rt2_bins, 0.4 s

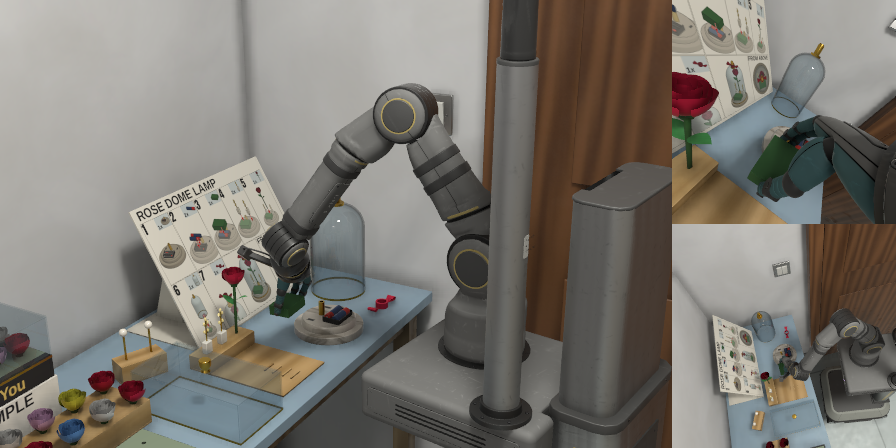R 477 16 101, 31 3 -95, 17 -98 3, 54, tips 12 5 105, 20 72 106, 5 72 105. Base. Camera -621 1214 867, 59 -73 -35, -78 -63 -2

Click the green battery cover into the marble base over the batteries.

0 112 65 118 136 121 124 129 128 128 128 128 128 128 128 128 128 128 128 128
